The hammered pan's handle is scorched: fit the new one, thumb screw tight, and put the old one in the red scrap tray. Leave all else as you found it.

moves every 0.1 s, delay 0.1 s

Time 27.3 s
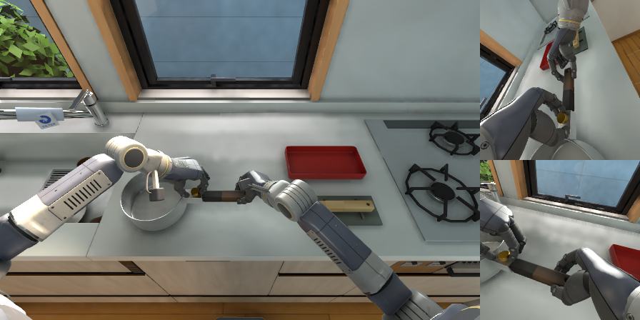C550 R502651342450587500499500600022t516529624i524566625m506566625r490543556l478542551e583626262 L468645342499600500408499460026t515474624i524432626m506432625r490459557l478458551e394597274

L502498499500552499500r500500502l500500501
L502499500500554499500l500500501e528484543
L502499500500555500500r500500502l501502502
L502499500501554500500t500501500m500499500r500501504l500501503e538479542
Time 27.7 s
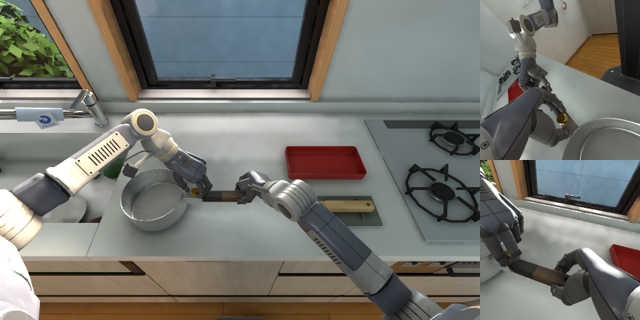C550 R502651342450587500499500600022t516529624i524566625m506566625r490543556l478542551e583626261 L468645342500600500408500539027t515474624i524432626m506432625r490459559l478459553e403591290

L501499499501554500500i500499500r500501504l500500503
L501499499500554501500r500501504l501501504
L501500499500554501500e543482527
L501500499500554501500r500500502l501501503
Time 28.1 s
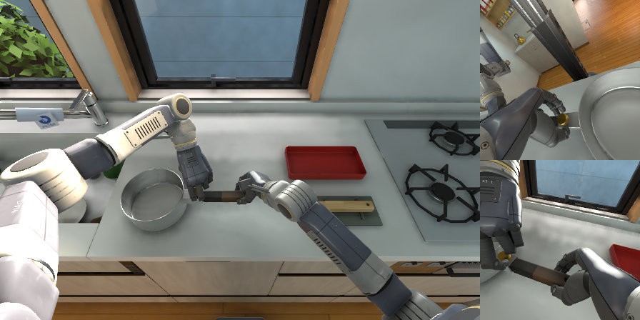C550 R502651342450587500499500600022t516529624i524566625m506566625r490543556l478542551e583626261 L469645342500600500467500595028t515475624i524431626m506432625r490460564l479460557e420583306

L500499499500541500500
L500499498500520500500
L499500497500506500500
Rt502529488i498485495 Lr500500501
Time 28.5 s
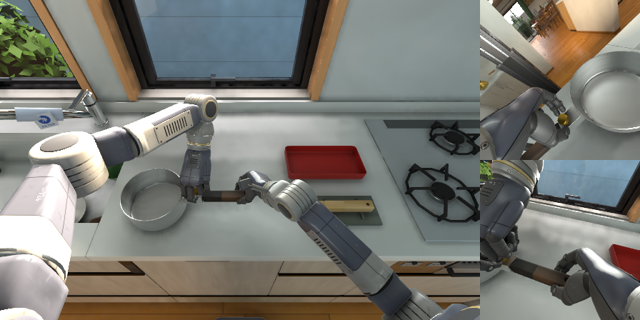C550 R502651342450587500499500600022t516529624i524566625m506566625r490543556l478542551e582626261 L469644342500600500516500599028t515475624i524431626m506431625r490460565l479461559e430578312

hold
hold
Lt500495500i500506499m500504500
hold
L499499499501499500500i500506500m500504500
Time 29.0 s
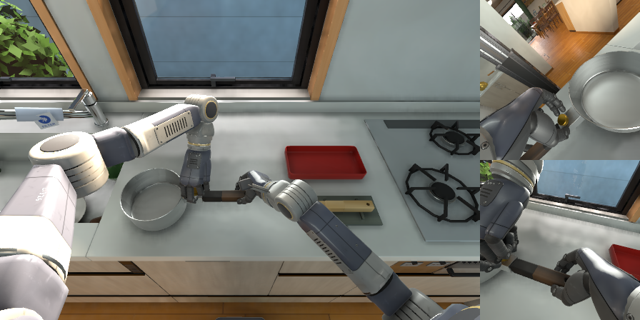C550 R502651342450587500499500600022t515529624i524566625m506566625r490543556l478542551e583626261 L469644342500600500516500599027t515474624i524432626m506432625r490460566l479461559e430578312

Lt500496500i500503500m500504500
L500499499500498500500t501493498i499502499m500502499r500500499
L500500499500495500500t502486496i499505498m500505498r500500497l500500498
L500500499500488500500t502480493i498509497m499508496
